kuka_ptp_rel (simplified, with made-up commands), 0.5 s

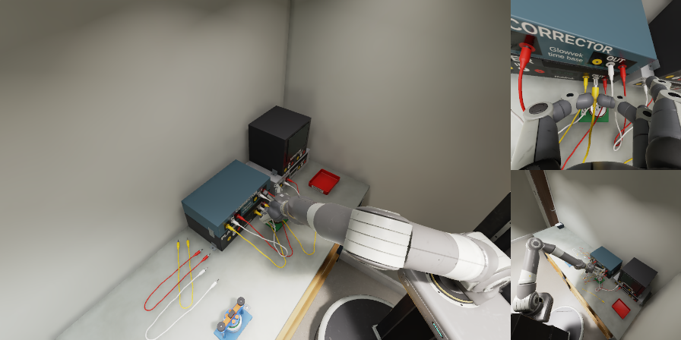R joints -3 56 -53 118 -21 -18 146, 470 -495 147, 21 -69 -69, -75 -57 33, 4, tips 0 -16 158, 30 94 176, 0 11 161, -30 94 176. Torso joints 822. Base. Camera 671 211 1017, -15 -73 -67, -98 20 -1

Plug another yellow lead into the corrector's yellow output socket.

PTP_REL {A1 4.12, A2 2.74, A3 2.66, A4 -6.81, A5 -0.46, A6 4.91, A7 0.01}
GRIP(0.0)
SET_thumb({thumb_x 0.0, thumb_y -3.0, thumb_z 3.1})
SET_index({index_x 0.0, index_y -3.0, index_z 0.8})
SET_middle({middle_x 0.0, middle_y 4.0, middle_z 4.5})
SET_ring({ring_x 0.0, ring_y -3.1, ring_z 1.6})
